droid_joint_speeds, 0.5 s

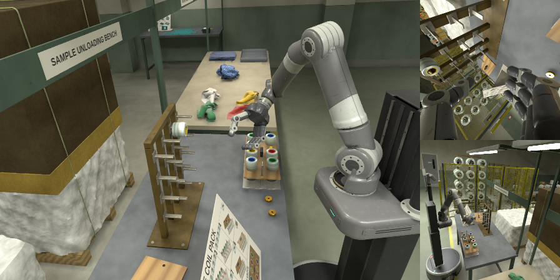R joints 45 22 -29 117 28 103 39, 397 -292 284, 64 53 -56, -71 15 -68, 67, tips 0 -46 176, 30 44 178, 0 44 178, -30 44 178. Torso joints 761. Base. Camera 591 766 902, -5 -87 -50, -99 9 -5

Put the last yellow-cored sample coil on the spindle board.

[-0.10, -0.12, 0.34, 0.13, 0.75, -0.07, -0.99, 0.56, 0.000, 0.000, 0.000, 0.000, 0.000, 0.000, 0.000, 0.000, 0.000, 0.000, 0.000, 0.000, 0.000, 0.000, 0.000, 0.000]
